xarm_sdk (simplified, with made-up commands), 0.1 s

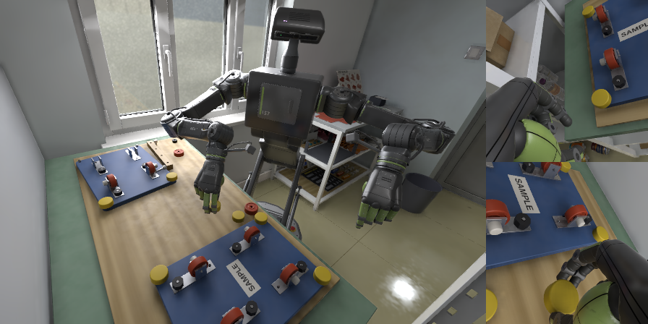R 511 -66 85, 0 1 -100, 98 18 1, 33, tips 14 22 124, 25 70 125, 6 70 125, -10 43 56, -22 42 51. L 477 334 176, 0 0 -100, -99 17 0, 14, tips 15 -26 124, 15 -67 125, 6 -43 74, -9 -40 66, -21 -39 59. Base. Camera 972 176 565, -81 -28 -52, -37 93 8
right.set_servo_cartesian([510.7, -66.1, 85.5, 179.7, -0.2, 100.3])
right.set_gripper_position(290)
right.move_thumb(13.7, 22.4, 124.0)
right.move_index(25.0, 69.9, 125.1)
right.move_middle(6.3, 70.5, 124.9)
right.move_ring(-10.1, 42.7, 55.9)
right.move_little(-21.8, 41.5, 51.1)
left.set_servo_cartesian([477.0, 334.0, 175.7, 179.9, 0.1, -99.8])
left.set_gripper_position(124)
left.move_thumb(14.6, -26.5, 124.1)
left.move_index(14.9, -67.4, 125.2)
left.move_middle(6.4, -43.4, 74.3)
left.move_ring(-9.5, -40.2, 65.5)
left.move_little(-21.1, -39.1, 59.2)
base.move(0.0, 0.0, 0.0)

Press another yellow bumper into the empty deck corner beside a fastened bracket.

right.set_servo_cartesian([507.8, -109.6, 101.4, 179.8, -0.2, 94.1])
right.set_gripper_position(157)
right.move_thumb(19.2, 64.5, 106.0)
right.move_index(21.5, 47.6, 118.0)
right.move_middle(5.6, 49.0, 115.9)
right.move_ring(-10.3, 42.8, 55.8)
right.move_little(-21.2, 40.8, 51.4)
left.set_servo_cartesian([477.1, 333.9, 175.8, 179.9, 0.2, -99.8])
left.set_gripper_position(126)
left.move_thumb(13.9, -26.2, 124.0)
left.move_index(14.4, -67.6, 124.9)
left.move_middle(6.4, -43.5, 74.5)
left.move_ring(-9.5, -40.2, 65.6)
left.move_little(-21.4, -39.1, 60.1)
